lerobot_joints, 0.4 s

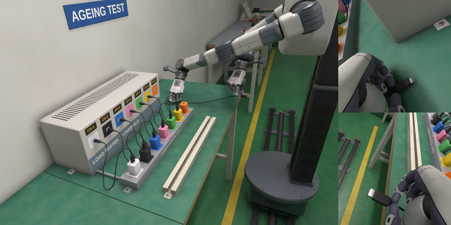R joints 52 7 -92 108 37 -61 36, 298 185 78, -11 4 -99, 35 94 0, 0, tips 17 37 107, 20 51 108, 7 45 62, -10 44 55, -22 42 50. L joints 65 -5 -91 23 44 -84 133, 675 153 -5, 13 0 -99, 2 -100 0, 5, tips 17 -33 106, 18 -61 107, 6 -44 74, -10 -40 66, -21 -39 60. Torso joints 759. Base. Camera 253 1306 608, 32 -81 -49, -94 -33 -7
{"right_j1.pos": 52.5, "right_j2.pos": 6.5, "right_j3.pos": -92.1, "right_j4.pos": 107.9, "right_j5.pos": 37.4, "right_j6.pos": -60.6, "right_j7.pos": 36.5, "right_grip.pos": 0, "right_thumb_x.pos": 17.4, "right_thumb_y.pos": 36.9, "right_thumb_z.pos": 106.7, "right_index_x.pos": 19.8, "right_index_y.pos": 50.7, "right_index_z.pos": 108.3, "right_middle_x.pos": 6.5, "right_middle_y.pos": 45.3, "right_middle_z.pos": 61.7, "right_ring_x.pos": -10.0, "right_ring_y.pos": 43.5, "right_ring_z.pos": 55.0, "right_little_x.pos": -22.0, "right_little_y.pos": 42.3, "right_little_z.pos": 50.1, "left_j1.pos": 64.5, "left_j2.pos": -4.5, "left_j3.pos": -91.4, "left_j4.pos": 23.1, "left_j5.pos": 43.8, "left_j6.pos": -84.1, "left_j7.pos": 132.6, "left_grip.pos": 5, "left_thumb_x.pos": 17.2, "left_thumb_y.pos": -32.7, "left_thumb_z.pos": 105.7, "left_index_x.pos": 18.0, "left_index_y.pos": -60.8, "left_index_z.pos": 107.3, "left_middle_x.pos": 6.3, "left_middle_y.pos": -43.8, "left_middle_z.pos": 73.9, "left_ring_x.pos": -10.1, "left_ring_y.pos": -40.4, "left_ring_z.pos": 66.1, "left_little_x.pos": -21.4, "left_little_y.pos": -39.2, "left_little_z.pos": 60.0, "t1.pos": 759.0, "forward.pos": 0.0, "left.pos": 0.0, "turn_left.pos": 0.0}

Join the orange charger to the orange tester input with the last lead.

{"right_j1.pos": 52.6, "right_j2.pos": 6.6, "right_j3.pos": -92.0, "right_j4.pos": 107.8, "right_j5.pos": 37.6, "right_j6.pos": -60.5, "right_j7.pos": 36.3, "right_grip.pos": 0, "right_thumb_x.pos": 18.4, "right_thumb_y.pos": 48.3, "right_thumb_z.pos": 100.4, "right_index_x.pos": 21.3, "right_index_y.pos": 39.6, "right_index_z.pos": 100.1, "right_middle_x.pos": 6.5, "right_middle_y.pos": 45.3, "right_middle_z.pos": 61.7, "right_ring_x.pos": -10.2, "right_ring_y.pos": 43.9, "right_ring_z.pos": 55.2, "right_little_x.pos": -22.2, "right_little_y.pos": 42.3, "right_little_z.pos": 50.6, "left_j1.pos": 64.2, "left_j2.pos": -5.3, "left_j3.pos": -91.4, "left_j4.pos": 21.2, "left_j5.pos": 43.8, "left_j6.pos": -83.4, "left_j7.pos": 132.0, "left_grip.pos": 4, "left_thumb_x.pos": 17.3, "left_thumb_y.pos": -30.7, "left_thumb_z.pos": 106.6, "left_index_x.pos": 18.2, "left_index_y.pos": -54.4, "left_index_z.pos": 108.0, "left_middle_x.pos": 6.3, "left_middle_y.pos": -43.9, "left_middle_z.pos": 74.3, "left_ring_x.pos": -10.2, "left_ring_y.pos": -40.4, "left_ring_z.pos": 66.2, "left_little_x.pos": -20.7, "left_little_y.pos": -39.5, "left_little_z.pos": 59.3, "t1.pos": 758.8, "forward.pos": 0.0, "left.pos": 0.2, "turn_left.pos": 0.0}
